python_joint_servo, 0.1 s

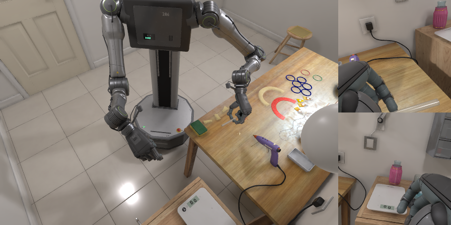R joints 48 -4 73 39 -72 -5, 764 89 222, -7 52 -85, 81 52 25, 30, tips 19 23 128, 19 88 130, 8 52 89, -12 48 79, -25 47 71. L joints -10 52 132 25 -72 80, 485 459 133, 28 -32 -90, -76 -65 0, 0, tips 20 -43 128, 22 -65 130, 8 -54 75, -12 -51 67, -26 -50 61. Torso joints 745. Camera 1171 181 1052, -61 -7 -79, -12 99 0
right.servo_j([0.846, -0.076, 1.270, 0.688, -1.263, -0.093])
right.gripper.move(0.030)
right.move_thumb(0.019, 0.023, 0.128)
right.move_index(0.019, 0.088, 0.130)
right.move_middle(0.008, 0.052, 0.089)
right.move_ring(-0.012, 0.048, 0.079)
right.move_little(-0.025, 0.047, 0.071)
left.servo_j([-0.181, 0.913, 2.303, 0.443, -1.257, 1.396])
left.gripper.move(0.000)
left.move_thumb(0.020, -0.043, 0.128)
left.move_index(0.022, -0.065, 0.130)
left.move_middle(0.008, -0.054, 0.075)
left.move_ring(-0.012, -0.051, 0.067)
left.move_little(-0.026, -0.050, 0.061)
torso.move(0.745)

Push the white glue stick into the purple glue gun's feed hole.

right.servo_j([0.845, -0.075, 1.271, 0.690, -1.263, -0.093])
right.move_index(0.019, 0.089, 0.129)
right.move_little(-0.026, 0.047, 0.071)
left.servo_j([-0.005, 0.696, 2.293, 0.382, -1.462, 1.241])
left.move_thumb(0.021, -0.051, 0.124)
left.move_index(0.023, -0.057, 0.126)
left.move_middle(0.008, -0.053, 0.075)
left.move_little(-0.026, -0.049, 0.061)
